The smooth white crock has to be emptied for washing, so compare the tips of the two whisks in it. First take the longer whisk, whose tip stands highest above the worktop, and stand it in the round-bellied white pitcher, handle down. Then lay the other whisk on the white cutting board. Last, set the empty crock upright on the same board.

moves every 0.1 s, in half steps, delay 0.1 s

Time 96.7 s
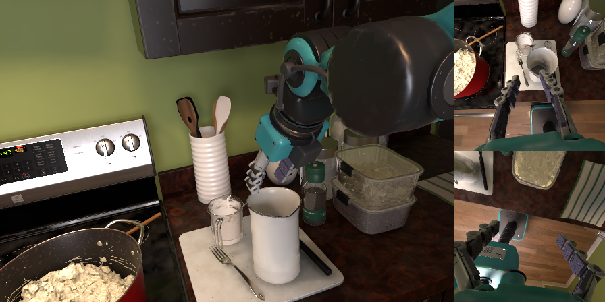C522 R606553398500600500596500530116e635467297 L512565373481581556590491543044e557468250

hold
hold
hold
hold
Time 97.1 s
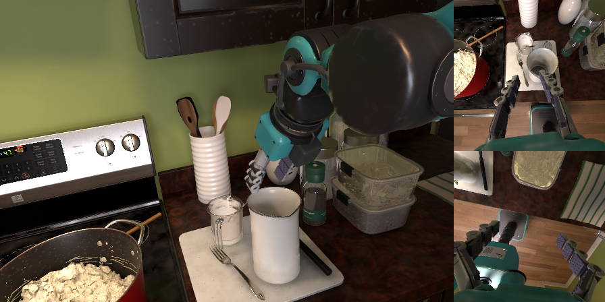C522 R605553398500600500596500530116e635467297 L512565373481581556590491543044e557468249

L500496497
hold
hold
hold
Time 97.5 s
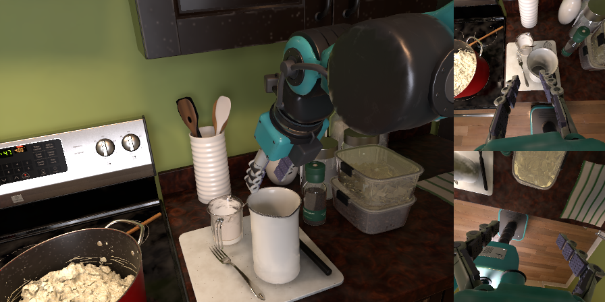C522 R605553398500600500596500530116e635467297 L512565373481581556590491543044e557468249

hold
hold
hold
hold
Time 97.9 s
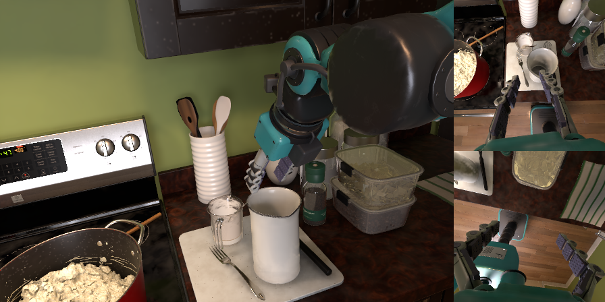C522 R606553398500600500596500530116e635467297 L512565373481581556590491543044e557468249

done
